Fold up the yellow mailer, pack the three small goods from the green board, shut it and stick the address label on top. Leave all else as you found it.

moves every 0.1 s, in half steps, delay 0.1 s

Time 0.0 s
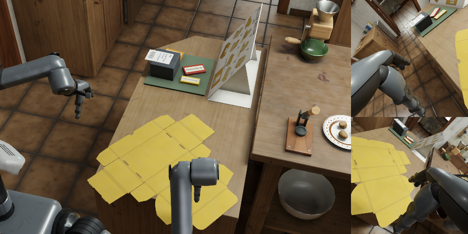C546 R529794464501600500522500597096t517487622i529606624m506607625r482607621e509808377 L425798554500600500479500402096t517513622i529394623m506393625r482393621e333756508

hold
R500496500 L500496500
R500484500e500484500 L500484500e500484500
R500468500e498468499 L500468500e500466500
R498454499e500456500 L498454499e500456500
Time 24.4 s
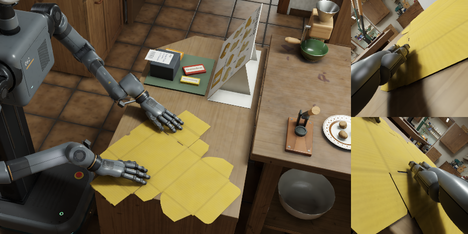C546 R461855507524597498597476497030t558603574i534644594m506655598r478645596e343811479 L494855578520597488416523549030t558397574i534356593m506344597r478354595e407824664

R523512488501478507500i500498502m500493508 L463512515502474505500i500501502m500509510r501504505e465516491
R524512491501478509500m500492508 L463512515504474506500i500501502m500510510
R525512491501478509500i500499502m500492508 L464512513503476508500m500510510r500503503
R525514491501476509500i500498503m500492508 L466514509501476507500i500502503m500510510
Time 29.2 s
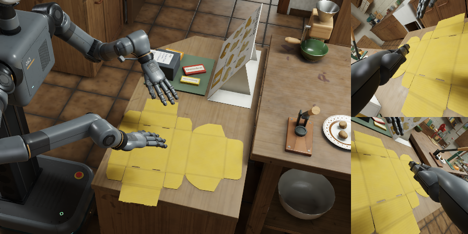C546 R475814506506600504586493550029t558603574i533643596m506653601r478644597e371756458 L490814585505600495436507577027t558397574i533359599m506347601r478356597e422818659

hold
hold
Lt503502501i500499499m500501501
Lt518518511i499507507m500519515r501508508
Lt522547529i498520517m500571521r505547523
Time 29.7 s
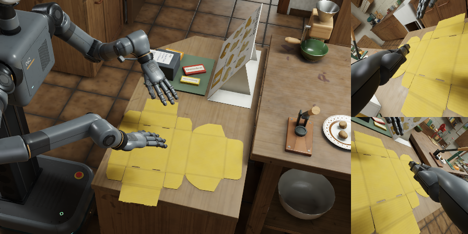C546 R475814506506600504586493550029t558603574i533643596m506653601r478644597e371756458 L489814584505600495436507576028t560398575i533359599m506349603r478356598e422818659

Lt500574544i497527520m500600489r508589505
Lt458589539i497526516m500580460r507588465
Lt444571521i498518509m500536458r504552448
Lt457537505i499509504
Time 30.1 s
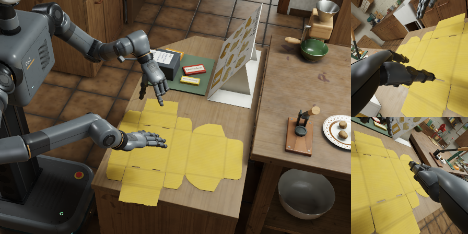C546 R475814506506600504586493550029t558603574i533643596m506653601r478644597e371756458 L489814584505600495436507576046t552484624i530389621m506453590r487455590e422818659

Lt481519497m500502493
Lt489508497m500500495r500500496
Rt503499500i500498502m500499501
Rt518481511i499490511m500477517r501493508 Lt496502499m500500498
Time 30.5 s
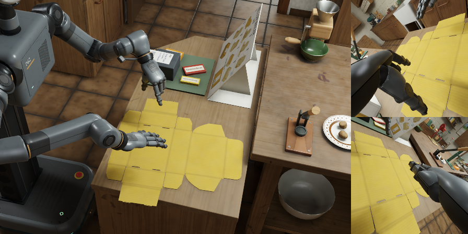C546 R475814506506600504586493550029t558603574i533643596m506653601r478644597e371756458 L489814584505600495436507576070t519512622i529395624m506456576r487460567e422818659

Rt520453530i497478520m500431522r505451523
Rt499425544i497471522m500402489r508410504
Rt456411539i497473517m500421459r507411464
Rt442429519m500463458r504449452
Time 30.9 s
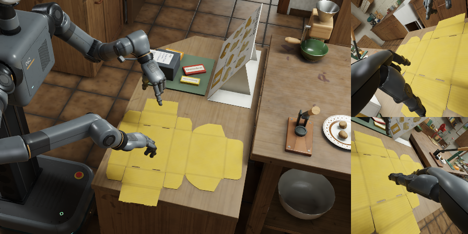C546 R475814506506600504586493550029t573545612i530617618m506563611r485569613e371756458 L489814584505600495436507576071t517513622i529395624m506456575r487460566e422818659

Rt459459503
Rt483481497m500498493
Rt491493498m500499494r500500494
R515500496500492500500t493506501i499495501m500500496 L514500502498508499500t500491502i500505501
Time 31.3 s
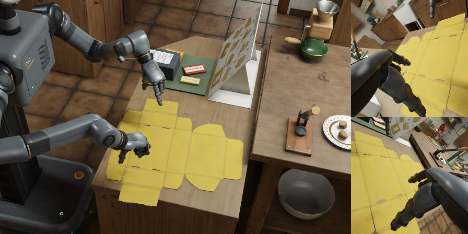C546 R475814506506600504586493550069t523489623i529604624m506544578r487540571e371756458 L489814584505600495436507576071t517513622i529395624m506456575r487460566e422818659

R541502485500478500500t495512501i499489501 L543502501498522499500t500485502i499511501
R560504478500468500500i499490500 L565506502498532499500i499511501
R567508476503464499500t500509498i499492499 L572506500498536499500i499512496
R564506477503464499500t500510493i499492493 L569506501496536498500t500496500i499512491
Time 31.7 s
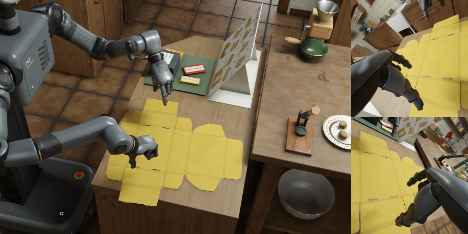C546 R485814502506600505576492564052t517500624i528592625m506544575r487540567e378760459 L499815585504600493450508586052t517500624i528407625m506456575r487460566e427815658

R562502477501464498500t500513485i499489487 L567504501496534498500t499501499i499512486
R562502477501464498500t500511486i499489485 L567504501496534498500t499513498i499511488
R564506477501466498500t500509491i499490490 L567506501496534498500t500512499i499510493
R560512478501468498500t500510497i499490496 L563514501496532498500i499510498
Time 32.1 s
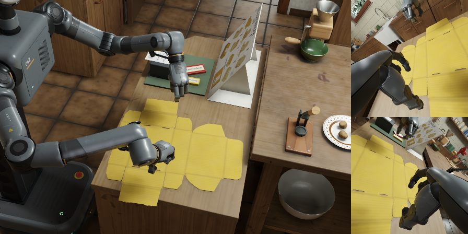C546 R498816497505599509556490582029t517515609i527578611m506544575r487540567e396768466 L514816585502599490475510596048t516505624i527424610m506456575r487460566e438806655

R550520480501468498500t500507499 L552522501499530497500i499505499
R537530485501472498500t500503500i499495500 L539532500499528497500i499505500
R519542491501482498500t500501500i499496500 L523542501499520497500t500492502i500503499
R507546494498490499500 L508544501499510497500t500478503i499509496m500500497r500500498
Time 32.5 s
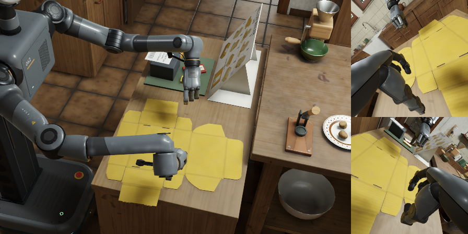C546 R508821494504599512537487592017t517523608i526569609m506544575r487540567e415769482 L525821585500599488497512599048t517508623i526432609m506456575r487460566e447796647

R500528496t500502500 L500528500t500495500i500501500m500501500r500500501
Rt500504500 L498508499500500500500t500497497m500500501r500500501
Rt501503499i500496499m500500499r500500499 Lt500499493
R500500500t500501500i500499500m500500499 Lt500494491
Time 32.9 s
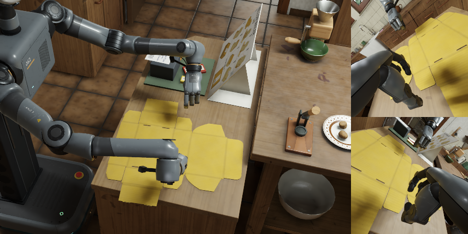C546 R509826493504599511534488593013t517525608i526566609m506544575r487540567e419771487 L525826585500599488500512599035t517497624i526434609m506457575r487460567e447796646

Ri500501500m500499500 Lt500490485
Rt499500500m500500501 Lt500489488
Rt500501500r500500501 Lt500489493
Lt500490498
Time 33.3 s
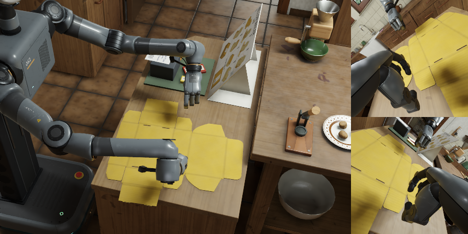C546 R509826493504599511534488593012t517526608i526566609m506544575r487540566e418771487 L525826585500599488500512599022t517484609i526434609m506456575r487460567e447796646

Lt500495499
Lt500497499
Lt500497500
R500508500500502500500 L498510499t500498500i500502499
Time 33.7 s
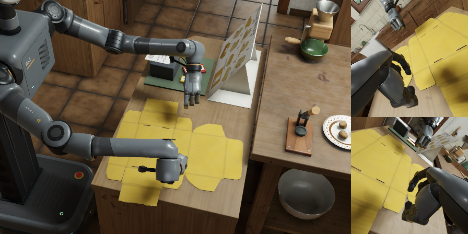C546 R509826493504599511534488593012t517527608i526566609m506544575r487540567e418771487 L525826585500599488500512599015t517477607i526434609m506456575r487460567e447796646

R499532497500510500500 L493532495t501491497i499510496m500500497r500500498
R498554495500518500500 L491550490t500499500i500501500m500500499r500501500
R497562492501522498500e473530476 L491556490t500500501i500497502m500500501r500500501
R497558497501518498500e481524483 L491554490r500500501
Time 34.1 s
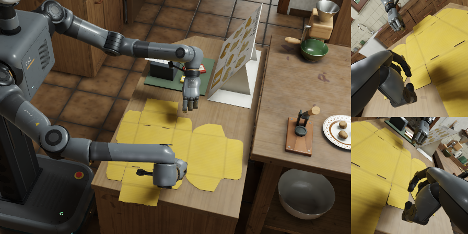C546 R509834492505599511543488590012t517527608i526566609m506544575r487540567e416774485 L524834584500599488500512599008t518472607i525438607m506456574r487460566e446798645

R499548502 L495548491i500497501m500500501
R501538507 L498540495
R500534504 L501534498
R500526500 L500524500
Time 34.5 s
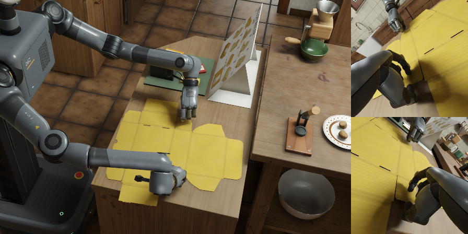C546 R508843492506599511548488587012t517527608i526566609m506544575r487540567e414779485 L523843582500599488500512599011t517473608i526434609m506456575r487460567e444801643

R500512500 L498510499
hold
Rt500498501 Lt500501501
hold
Lt501502501
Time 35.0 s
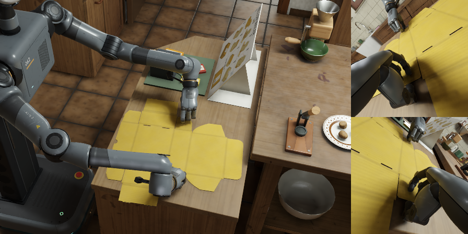C546 R508846493506599510548488587011t517527607i526566609m506544575r487540567e415780486 L523845582500599488500512599011t517473607i526434609m506456575r487460567e444801643

R501504503t500498502 L500504496
R501502507i500500501 L499502493
R503504512 L497504488
R502506516 L498504484t500501501
R502506516502500501500 L497504486
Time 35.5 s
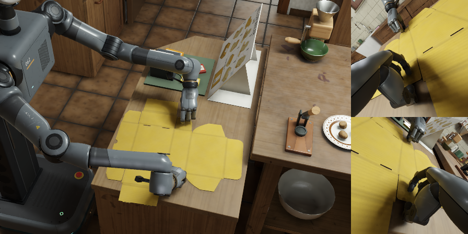C546 R509846493506599510548488587013t517526608i526566609m506544575r487540567e415780486 L523845581500599488500512599012t517474607i526434609m506456575r487460567e444801642

R502506510505500498500 L499504491496500500500
R501504509517500492500 L501502494482500501500t500499501
R499504506527500488500t501501500 L500502496470500500500
R500504504532500486500 L501502498467500501500t500497500
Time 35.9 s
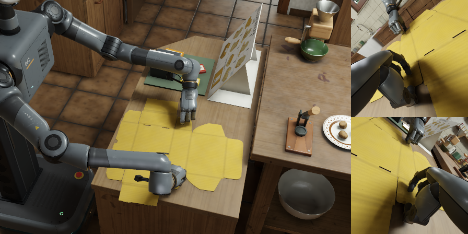C546 R509845495509599514548483586014t516524609i526566609m506544575r487540567e414781485 L522844579500599483500517599015t517476609i526434609m506456575r487460567e443802642

R500502504530498485500t502502499 L500502500469500502500t500496499
R502500505525498487500t503503499 L500498500473500502500
R501498507519500491500t503504499 L501496498480500502500t501495499
R502494510513500495500 L501492494487500501500t501495499
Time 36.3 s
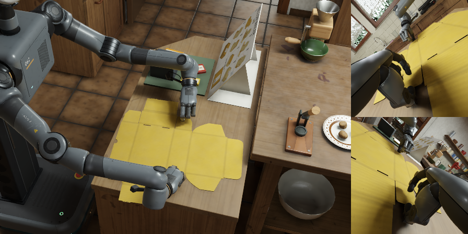C546 R509843495519592533545462581015t516524609i526566609m506544575r487540567e414783487 L522843580501593463500537593015t517476609i526434609m506456575r487460567e441805644

R503486514510498498500t503505498 L500484489489500500500t501494498
R503476519510498498500 L497474486489500500500
R502466525511500496500t503507498 L493466480489502500500t501492497
R504462532511500494500t503507498e480502481 L491462470488502502500t502492497
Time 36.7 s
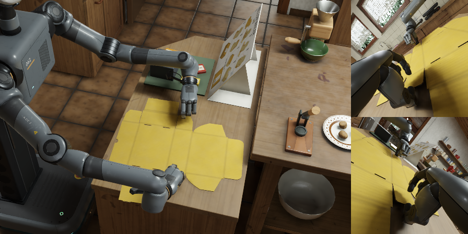C546 R509841495521590538544457579015t517523609i526566609m506544575r487540567e413784485 L523840579501590456499544590015t516477609i526434609m506456575r487460567e440805645

R505466539511498494500t503508498e485502485 L492462462487502501500t503492498
R507472544513498495500e487508490 L491472459487500501500t503492498
R508480547513500495500e488512493 L492480457488500502500t503495501
R509488550508500497500 L491484455t502499502
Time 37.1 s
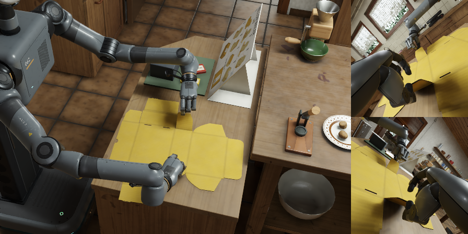C546 R510831501525586545541449575008t518530604i526566609m506544575r487540567e409784482 L521830573501586449500551586007t517469604i526434609m506456575r487460567e440806643

R509496554500500500500t501498503 L490492448t502502503
R510508559491500505500t501495504 L488506441508500501500t501505503
R511520561486500507500t500494503 L489520439517500501500t500506504
R512526559483500510500t499495502 L490526441520500500500t499505503
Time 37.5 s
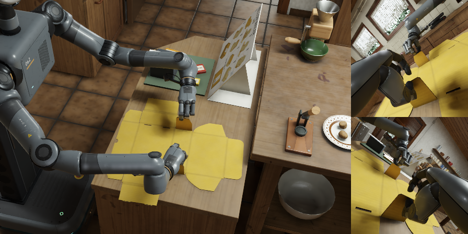C546 R512829510526585546541448574007t519532606i526566609m506544575r487540567e408785481 L520828565500585447500553585006t519467605i526434609m506456575r487460567e440806639

R508532551483500508500 L490532448518500499500t499504502
R508536543t499497501 L491536455t499504501
R505538533497500501500t499499501 L493538465t499503500
R503534523 L496534479
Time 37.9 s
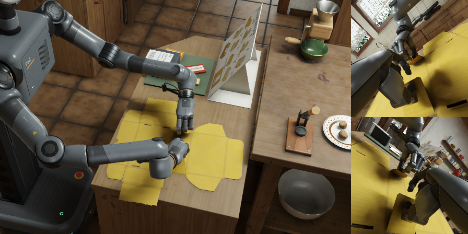C546 R514837523520591536544459580013t518526608i526566609m506544575r487540567e411786485 L517836552500591459500541591012t518474609i526434609m506456575r487460567e442804632

R501516509497500501500t499500500 L499516493503500499500
R498486490494500504500e502482490 L501486509509500499500t500499500
R495464472486502507500t499500499e499464476 L505464528515500500500t500499499
R493458456478502510500e500456474 L508458543522500499500
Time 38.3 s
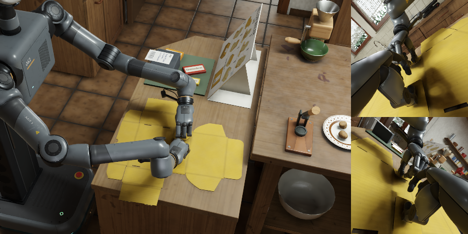C546 R514841525519592535544461581013t518526608i526566609m506544575r487540567e412786486 L517840549500592461500539592014t518475608i526434609m506456575r487460567e442804630

R491468446475500513500t500501499e505456483 L508468551529500499500
R491484444472500514500 L509486554532500501500t500499500
R493490451472498514500 L510498548530500500500
R494480469477492512500 L507502529523498501500
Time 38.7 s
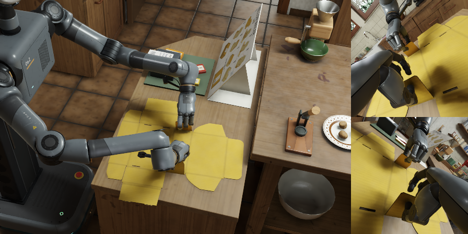C546 R512833514510598517548481586012t517526607i526566609m506544575r487540567e413777482 L519833561500598481500519598013t518474608i526434609m506456575r487460567e445800635

R495464487483486508500 L503504514519496502500
R496456494486484507500 L501502507517496501500
R495462496486486507500 L499502506513496499500
R498480499
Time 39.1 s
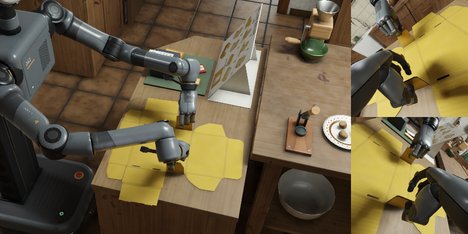C546 R510827509502600503541496591012t517526607i526566609m506544575r487540567e416770484 L520833566500600497497503600012t518474608i526434609m506456575r487460567e447797635

hold
hold
hold
hold
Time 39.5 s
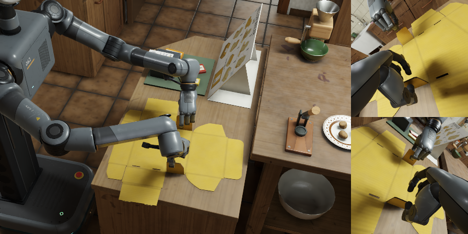C546 R510824508500600500538500593012t517526607i526566609m506544575r487540567e417769485 L520834567500600500496500600012t518474608i526434609m506456575r487460567e447797636

R478492510502514494500t500498500i500502499 Lt500499500i500502500
R455486518504528491500t500493500i501507499 Lt500496500i500505500
R441482520505532489500t500489502i501510500e412488421 Li500505500
R440482524507534488500t500491501 Lt500496500i500505500
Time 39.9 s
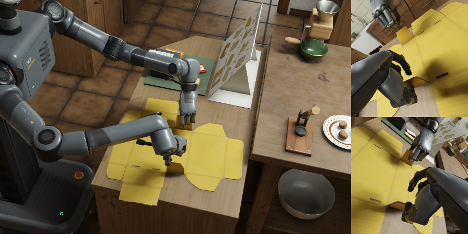C546 R506823510503600500547498588016t517524607i526569609m506544575r487540567e409769476 L520834567500600499496501600010t518472608i526436609m506456575r487460567e447797636

R443482526507534488500 Li500505500
R445484526507534488500t500499499 Lt500502500i500505500
R445482526507534488500i500501500 Lt500503500i500505500
R443484526507534490500 Li500506500
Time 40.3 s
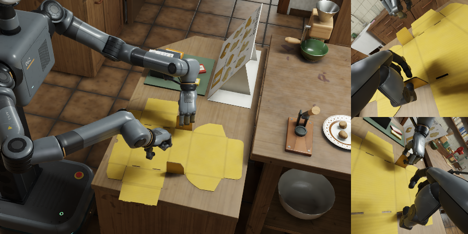C546 R494818516513599503567489573028t517515608i527576609m506544575r487540567e391764464 L520833567500600499496501600004t518470608i525442609m506456575r487460567e447797635

R442486528507534490500 Li500506500
R444488530507534488500 Lt500497499i500501499
R445494533507534488500 Lt500494498i500503497m500500498r500500498
R446504534507536490500 Lt500496500i500501500m500500499r500500499
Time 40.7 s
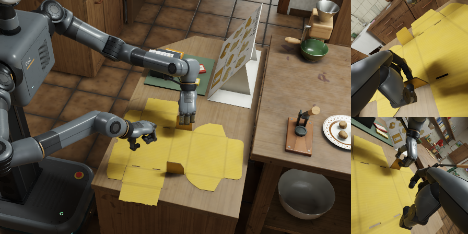C546 R483815521520598503581482556028t517516608i527577609m506544575r487540567e378763459 L520834567500600499496501600003t518472608i524448609m506456575r487460567e447797635

R449510533507536488500 Lt500499500i500500501r500500501
R451516533507536488500 Lt500497499i500501499r500499500
R453520534505536489500 L500494500t501494498i500504497m500500497r500500497
R455524535505536489500e492576518 L499486497t501492497i500505496r500500497
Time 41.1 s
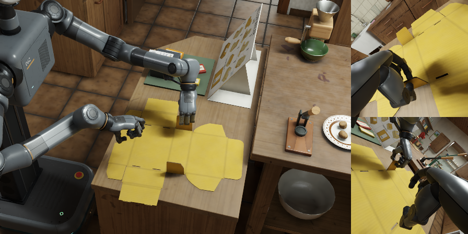C546 R471816529529596501590472533028t517516608i527577609m506544575r487540567e370773459 L520833567500600500496500600000t517469608i524449609m506456574r487460567e447797636

R455526535506536487500 L499474497m500500497r500500497
R455530535505534489500 L499466497t501492497i500506498m500500497r500500497
R459538530505534489500 L499460497m500500497
R467546525505536489500 L500458496m500500497r500500497
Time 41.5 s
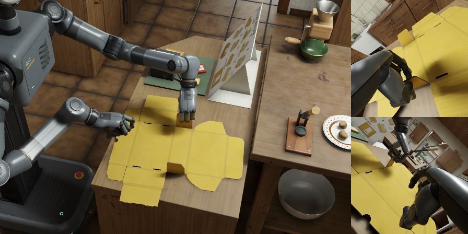C546 R460822537538593496593462504028t517516608i527577609m506544575r487540567e368791464 L520829566500600500496500600000t517466607i524451607m506455571r487459562e447796636

R477554518505536489500 L499464497502500501500t501492497i500507496m500500497
R487560510504532491500e497562547 L499470497m500500497r500499497
R494556504503520493500e496536529 L501482498m500500497
R499546502501508494500e494516513 L500494500
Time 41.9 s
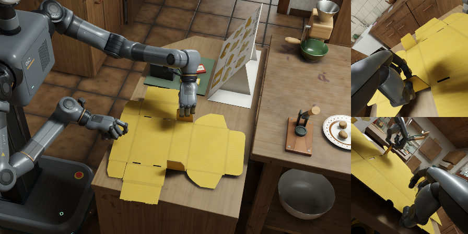C546 R455833541543590489587455479028t517516608i527577609m506544575r487540567e366807475 L520821565500600500496500600000t517466607i524452608m506455567r487459559e449793635

R509532499 Lm500500498r500499498
R519518495
R531508494
R540502493
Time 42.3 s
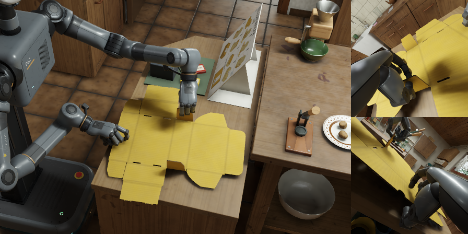C546 R457840540545588487585453475028t517516608i527577609m506544575r487540567e366810477 L520820565500600500496500600000t517466607i524452608m506455564r487458557e449793635

R528498495
R512498498
hold
hold
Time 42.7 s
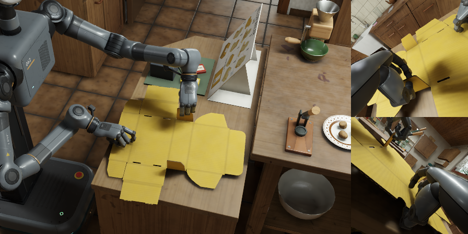C546 R463841539545588487585453476028t517516608i527577609m506544575r487540567e369810478 L520820565500600500496500600000t517466607i524452608m506455564r486458556e449793635

R498500499 L501524503i499508495r500499500
L502552505
L501564507
L500556504
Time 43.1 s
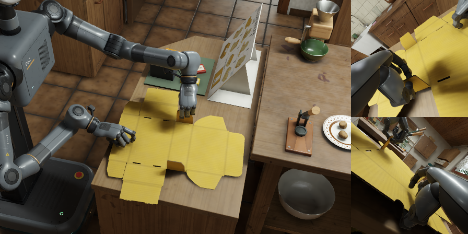C546 R462841539545588488585453476028t517516608i527577609m506544575r487540567e369810477 L520826566500600500496500600000t517466608i524452608m506455564r486457556e448794635

L499534502
L499512502
hold
hold
